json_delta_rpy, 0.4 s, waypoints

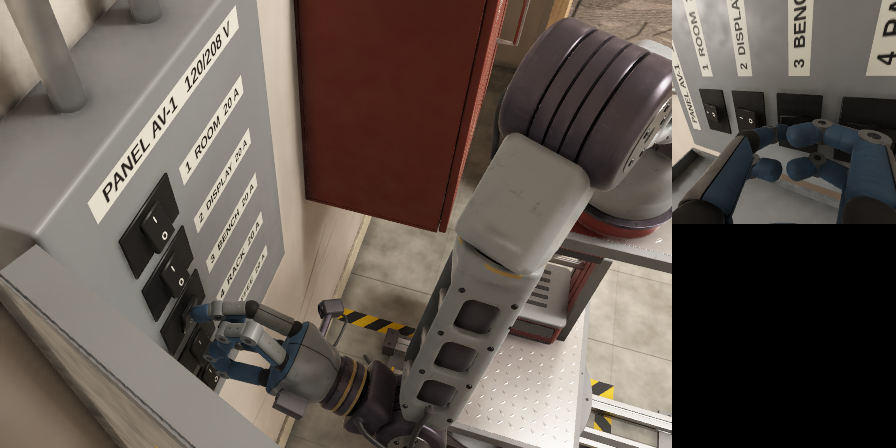R 577 -452 1298, -2 -93 38, -1 -38 -93, 0, tips 0 0 146, 18 11 108, -18 11 108, -18 -11 108. Camera 845 -223 1872, -59 -19 -79, -30 95 0

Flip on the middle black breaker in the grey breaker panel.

{"arm": {"position": {"x": 0.0, "y": -13.7, "z": -0.3}, "rotation": {"roll": 0.1, "pitch": 0.0, "yaw": 0.0}, "thumb": {"thumb_x": 0.2, "thumb_y": 0.0, "thumb_z": 0.3}, "index": {"index_x": 0.0, "index_y": -0.1, "index_z": -0.2}, "middle": {"middle_x": 0.0, "middle_y": 0.6, "middle_z": 0.8}, "ring": {"ring_x": 0.0, "ring_y": 0.8, "ring_z": -0.3}}}
